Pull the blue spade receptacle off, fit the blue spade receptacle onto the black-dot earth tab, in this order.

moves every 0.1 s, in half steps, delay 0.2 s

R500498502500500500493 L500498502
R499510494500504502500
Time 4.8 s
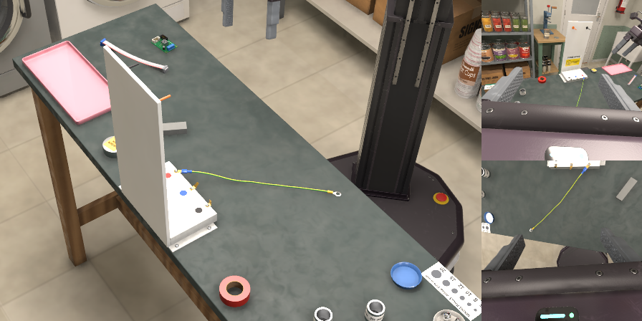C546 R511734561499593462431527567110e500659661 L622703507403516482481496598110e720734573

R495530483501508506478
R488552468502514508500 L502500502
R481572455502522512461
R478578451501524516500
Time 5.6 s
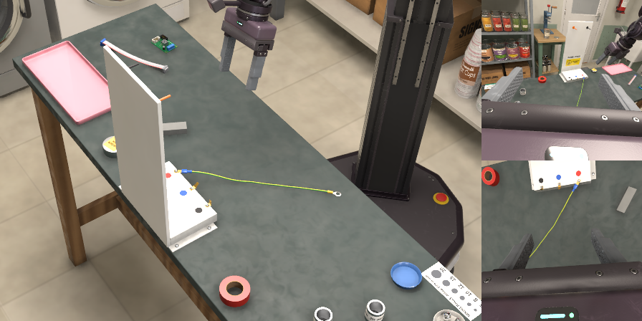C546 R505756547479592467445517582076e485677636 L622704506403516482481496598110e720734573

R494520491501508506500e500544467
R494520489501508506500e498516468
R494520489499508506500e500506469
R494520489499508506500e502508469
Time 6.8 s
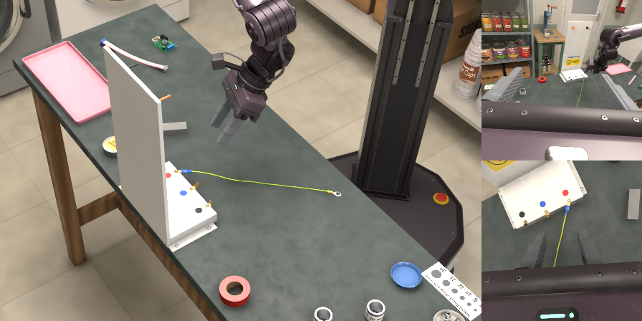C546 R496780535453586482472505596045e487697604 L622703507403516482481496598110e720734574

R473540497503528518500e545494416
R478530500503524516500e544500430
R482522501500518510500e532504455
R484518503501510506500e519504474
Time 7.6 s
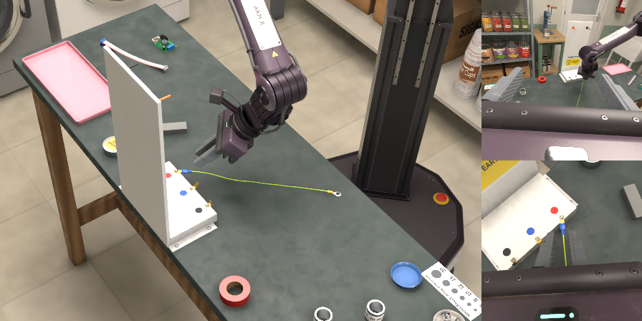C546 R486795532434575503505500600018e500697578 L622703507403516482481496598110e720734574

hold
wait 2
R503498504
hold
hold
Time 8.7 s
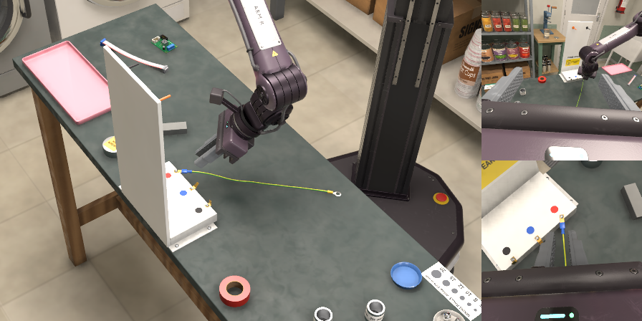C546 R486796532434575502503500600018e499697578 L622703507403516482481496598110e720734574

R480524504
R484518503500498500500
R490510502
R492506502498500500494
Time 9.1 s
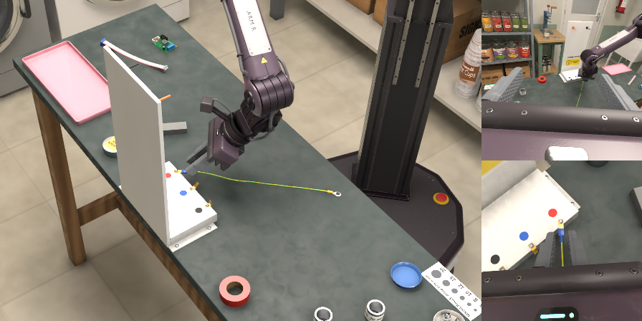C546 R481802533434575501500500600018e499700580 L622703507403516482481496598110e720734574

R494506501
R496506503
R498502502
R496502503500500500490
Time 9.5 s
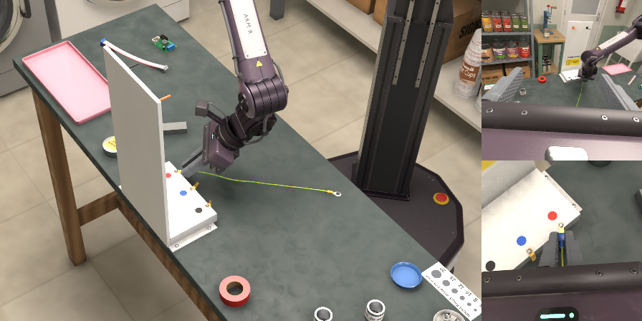C546 R479805532434575500500500600010e499701580 L622703507403516482481496598110e720734574

hold
R498502502
R502502502
R506500501
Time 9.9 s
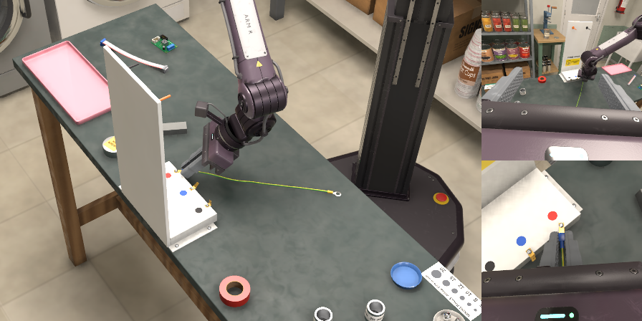C546 R479805532434575500500500600009e499701580 L623703507403516482481496598110e720734574

R510500498
R512500498
hold
hold
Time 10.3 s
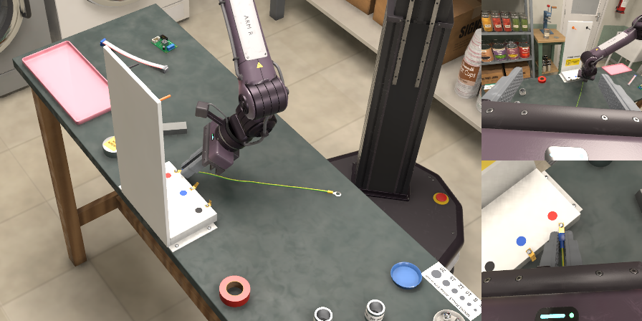C546 R479805532433575500500500600009e499701579 L622703507403516482481496598110e720734574

R514500497499486496500 L502500502
R516500499499478496500
R518498497499494496500 L503498504
R518498497501516496500
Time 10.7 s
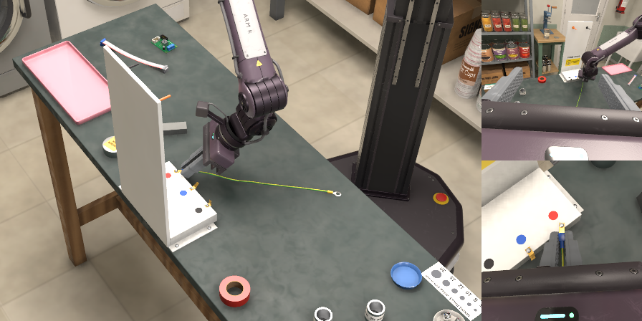C546 R479805532433575496494500600009e498701580 L622704507403516482481496598110e720734574

R520498496502526498500
R520498496500524498500
R520498496497502496500
R520498496497482494500
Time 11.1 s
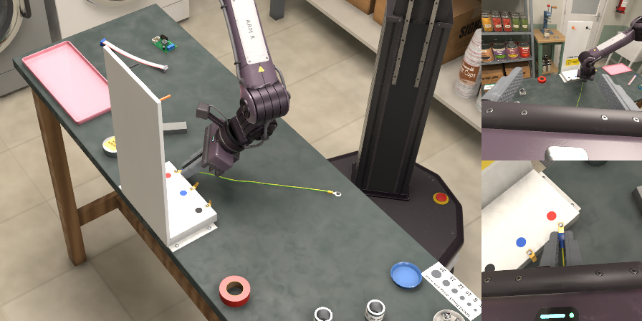C546 R479805532433574505507499600009e501702578 L622703507403516482481496598110e720734574

R520498496499472494500e483482518
R520498496499474496500e485482515
R520498496499494496500e502498498
R520498496499516496500e518510478
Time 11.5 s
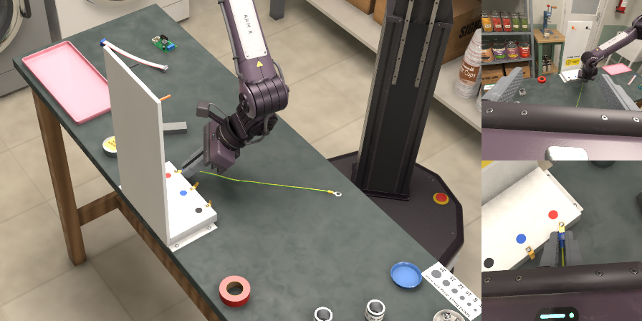C546 R479805532434575497495500600009e499701580 L622703507403516482481496598110e720734574

R520498496499526496500
R520498496499522496500
R520498496497502496500 L505498503
R520498496497482496500
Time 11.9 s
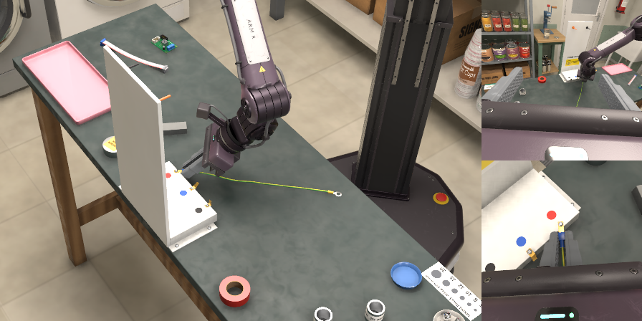C546 R479805532433574505507499600009e501702577 L622703507403516482481496598110e720734574

R520498496499472496500
R520498496499474496500
R520498496499494496500
R520498496499516496500
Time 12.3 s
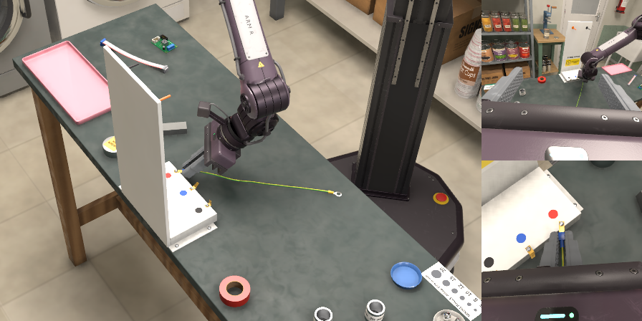C546 R480805532433574498497500600009e499701579 L622703507403516482481496598110e720734574

R520498496499526496500
R520498496499524496500
R520498496499502496500
R520498496497482496500
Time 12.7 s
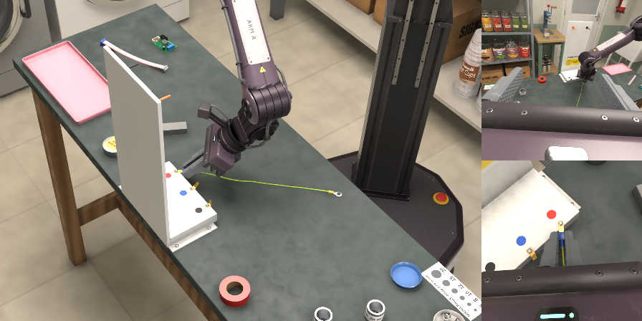C546 R480805532433574505507499600009e501702578 L622703506403516482481496598110e720734574

R520498498497484494500
hold
hold
R520498496
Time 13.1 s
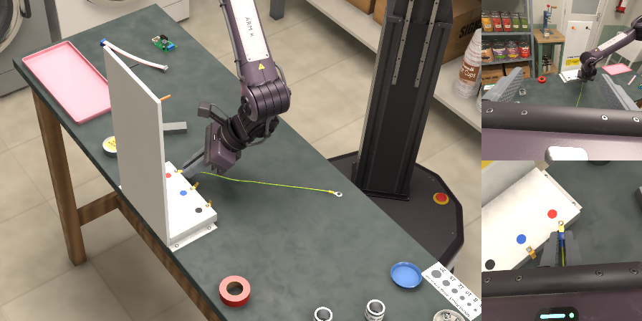C546 R480805532433575500501500600009e500702579 L622703507403516482481496598110e720734574

R520498496499496496500
R520498496499486496500
R520498496499478496500
R518498497499494496500
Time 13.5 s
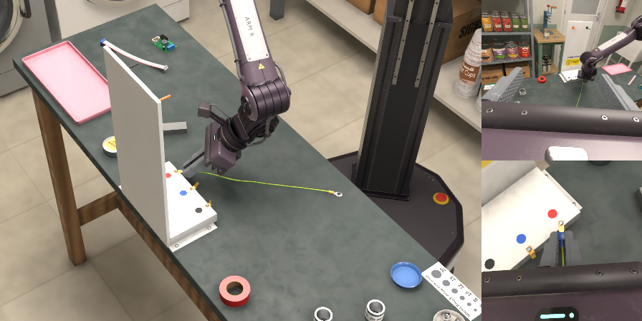C546 R480805532433574499499500600009e500701579 L622703507403516482481496598110e720734574

R518498497499516496500
R519498494499526496500
R519498494499524496500
R520498496499502496500
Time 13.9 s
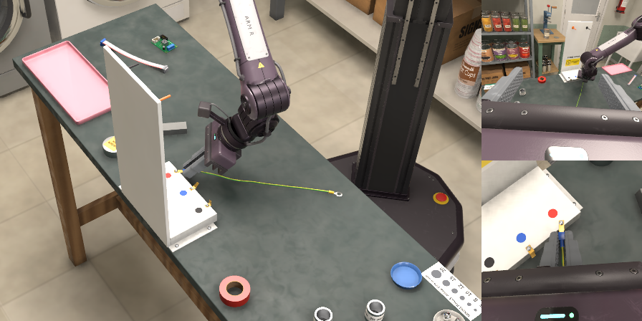C546 R480805532433574501501500600009e499701579 L622703507403516482481496598110e720734574

R520498496497480496500e489484508
R518498499497472496500
R518498499499474496500
R520498496501494496500
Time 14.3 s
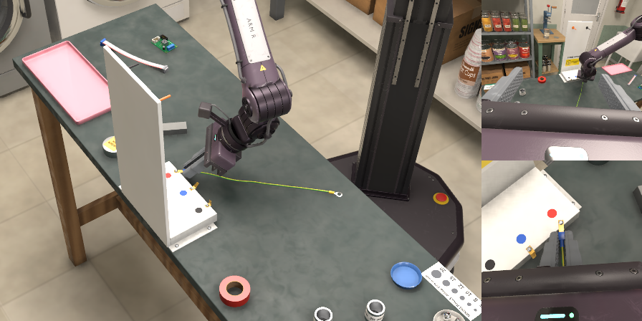C546 R480805532433574500499500600009e500702578 L622703507403516482481496598110e720734574

R520498496499516496500
R519498494499526496500
R519498494499524496500
R520498496497502496500
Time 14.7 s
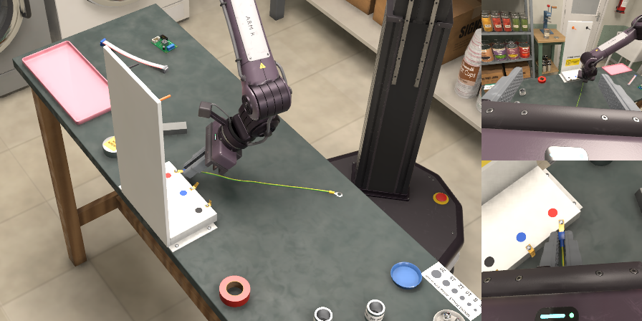C546 R480805532433574499499500600009e500701579 L622703507403516482481496598110e720734574

R520498496497480496500
R520498498499472494500
R518498499499474496500
R520498496499494496500
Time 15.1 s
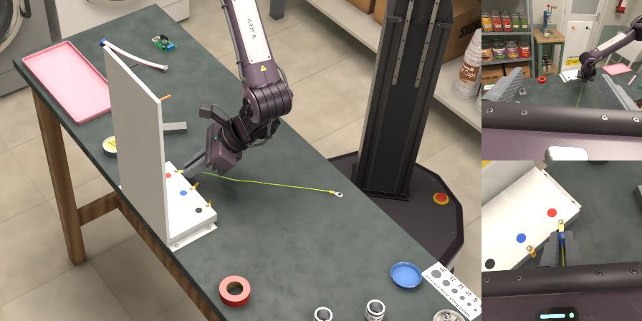C546 R480805532433574500499500600009e500702578 L622703507403516482481496598110e720734574

R520498496499516496500
R519498494499526496500
R519498494499524496500
R520498496499502496500
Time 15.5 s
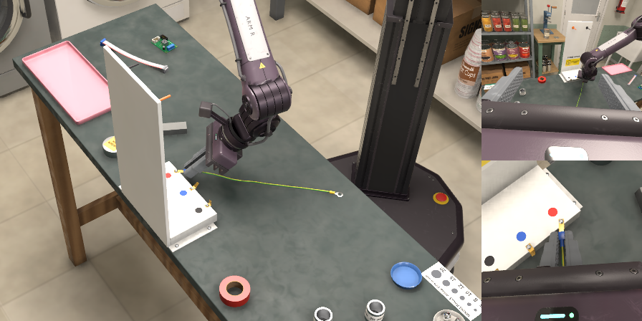C546 R481805532433574501501500600009e500701579 L622703507403516482481496598110e720734574

R520498496497480496500
R522498498497472496500
R522498496499474496500
R515496495499494496500
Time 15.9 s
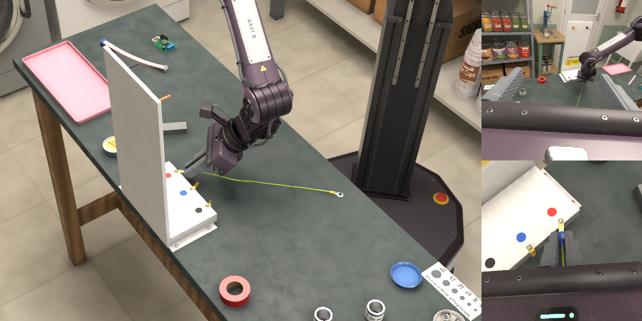C546 R481805532433574500499500600009e500702578 L622703507403516482481496598110e720734574

R502498500500516498500
R500500502500516500500
R499498504
hold
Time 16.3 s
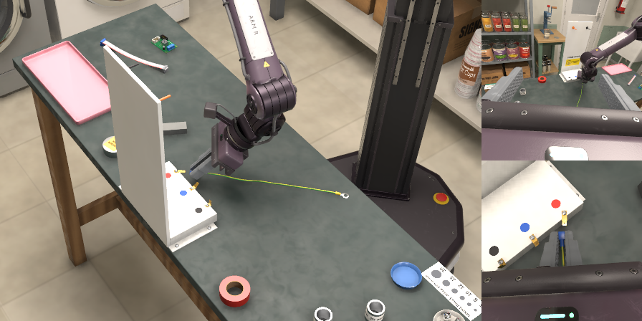C546 R484805531435576499499500600009e500702579 L623703506403516482481496598110e721734574

hold
hold
L504500501
R502498500498502500500
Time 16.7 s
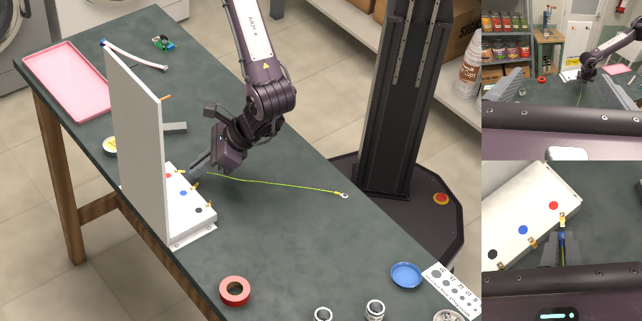C546 R483805532434576500500500600009e500702579 L622703507403516482481496598110e720734573

R502496500494506501500
R500494502488510500500
R500492502482514499500
R502490500476518501500
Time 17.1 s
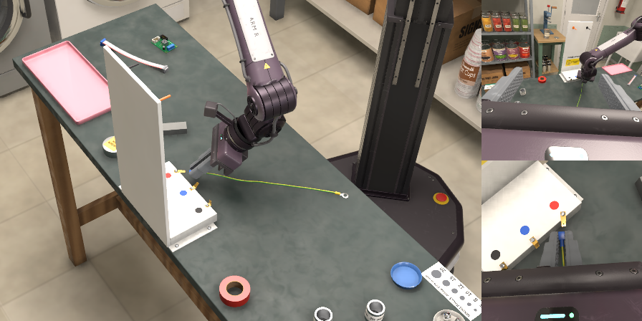C546 R484804531434575499503504600009e500702579 L622703506403516482481496598110e720734574

R504488497474522501500e500498500
R503488495471524499500e500496500
R507490493471524499500
R507490493471522499500
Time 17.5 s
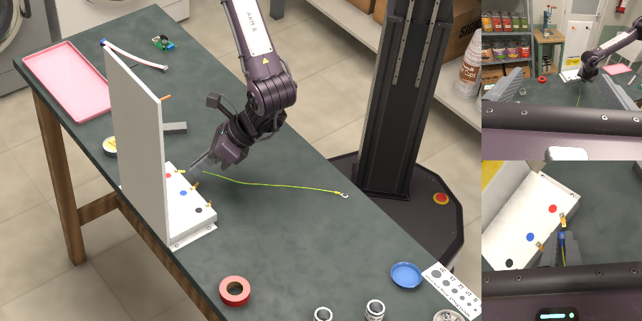C546 R484802531434575495518522596009e498702581 L622703507403516482481496598110e720734574

R505490493471522499500
R505490493471522497500
R506492491471522497500 L501498504
R508492488471522495500
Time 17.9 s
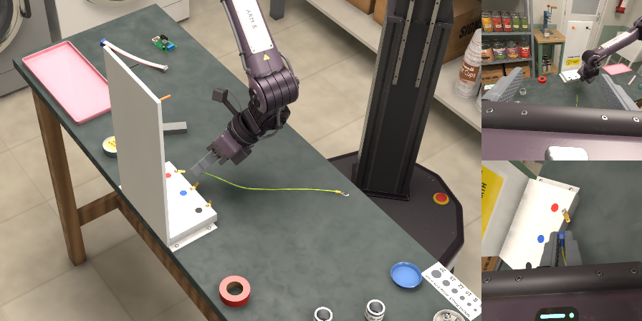C546 R485800528433574490535542584009e497702582 L622703506403516482481496598110e720733574

R508492488471522495500
R508492490471522495500
R508492490471522495500
R508492488471522495500
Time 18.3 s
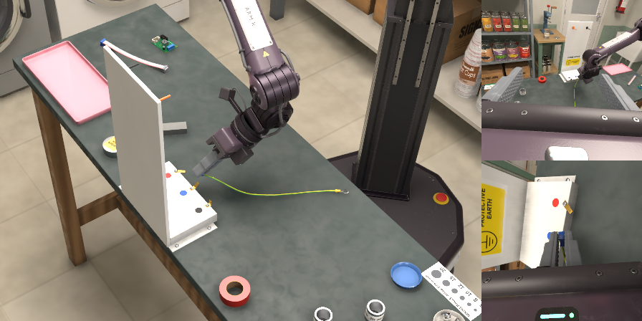C546 R487799526433573485549558565009e497702584 L622703507403516482481496598110e720733574

R508494488471522495500
R510496488472522493500
R510496488472522493500
R510494486470522494500e501502496
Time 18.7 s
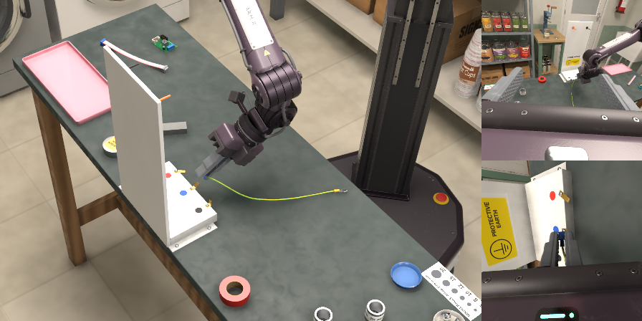C546 R488798523433572481560567544009e496704585 L622703507403516482481496598110e720733574

R510494488470522492500
R508496488472522491500
R508498488472520491500
R510496488470520492500
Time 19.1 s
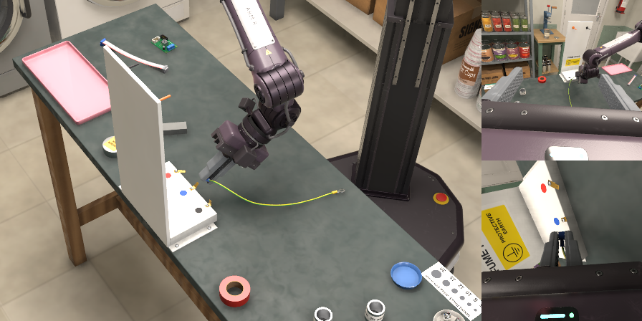C546 R490797519434571476570570513009e496705585 L622703507403516482481496598110e720734574

R508496488471520489500
R508498488471520489500
R506498491471522489500
R506498491471522489500
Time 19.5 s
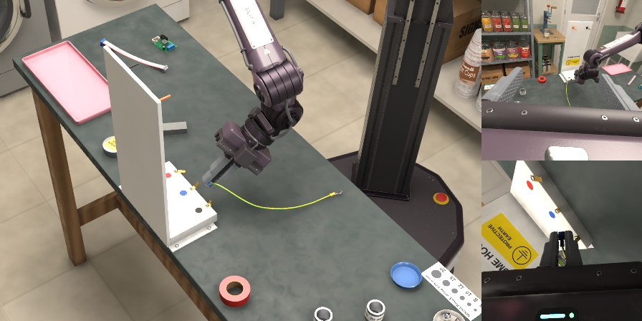C546 R492797516435570471575565486009e496706587 L622703507403516482481496598110e720734574

R506500491471520489500
R504498491471520487500
R505500493473520487500e497500505
R504500491473520487500
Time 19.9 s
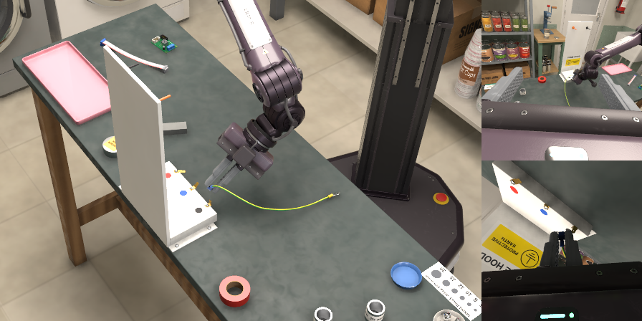C546 R493797514435569467576552460009e495708588 L622703507403516482481496598110e720734574

R504500491471520485500
R503500495471520485500
R502500498473518485500
R499500496475518485500
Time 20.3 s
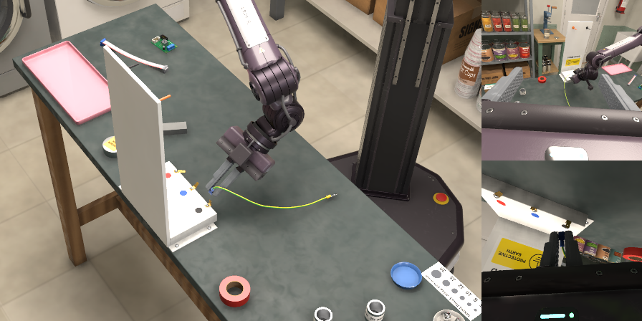C546 R494797511437568462572533439009e494709591 L622703507403516482481496598110e720733574

R500502498475518486500
R500502500477516488500
R500500500482512489500
R500500500486510490500
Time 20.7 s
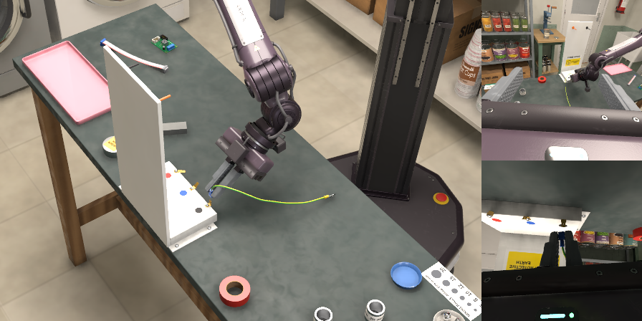C546 R494798511439567458565512425009e493709594 L622703507403516482481496598110e720733574

R498500502491508494500
R500498502495504497500
R500498502
hold
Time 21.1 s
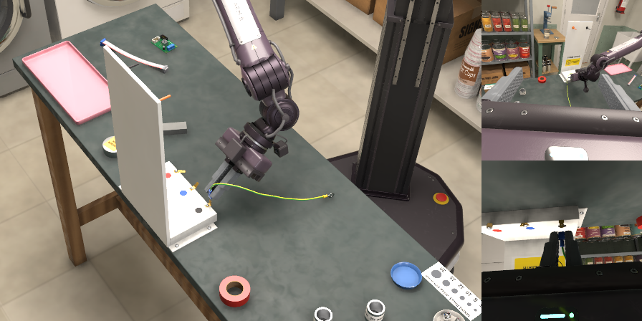C546 R494798510440566456560501420009e492710596 L622703507403516482481496598110e720733574

hold
R500500500
R500502498
R500504500
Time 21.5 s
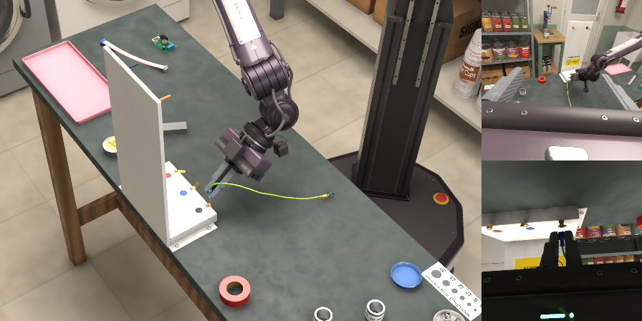C546 R493798510440566456559500419009e492710597 L622703507403516482481496598110e720733574

R500506502
R500508502
R500506502
R500506502
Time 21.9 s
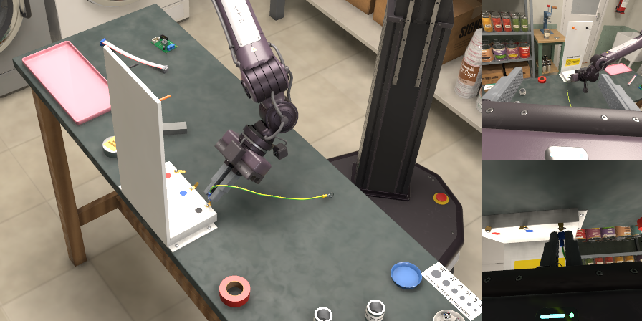C546 R493800510440566456559500419009e492710596 L622703507403516482481496598110e720733574

R500508502e504500489
R500510502
R500512502
hold
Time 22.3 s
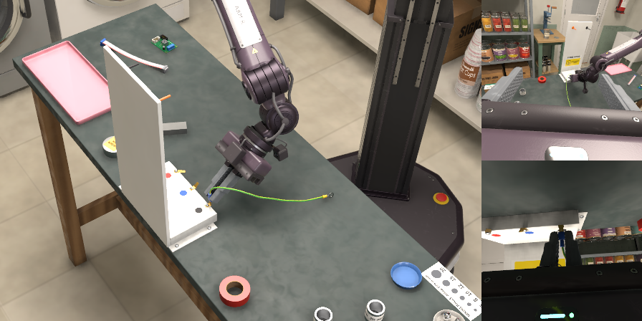C546 R493800510439566456559500419009e493710595 L623703507403516482481496598110e720733574

hold
hold
R500514502489500488500
R500516502481500483500
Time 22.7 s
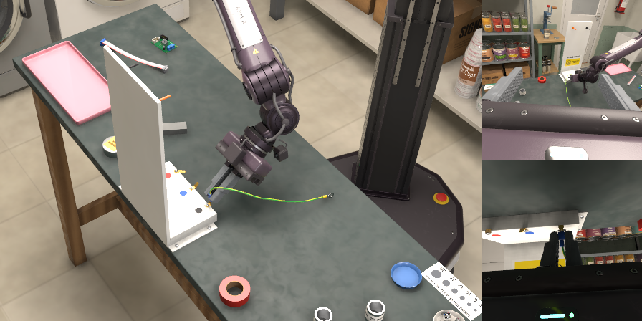C546 R493800510439565456559500419009e493710595 L623703507403516482481496598110e720733574

R501516504497498494500
R501518504520498508500
R502520502530498517500
R502520502527498515500
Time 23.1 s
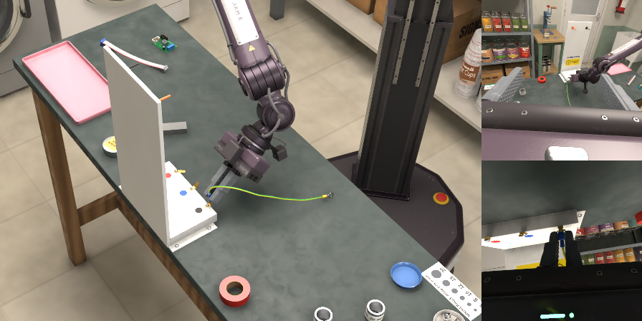C546 R493801510442564451559491419009e491709597 L623703507403516482481496598110e720734574

R502518502506498499500
R501516504484498483500
R501518504477498476500e480474524
R501518504482498479500e485480519
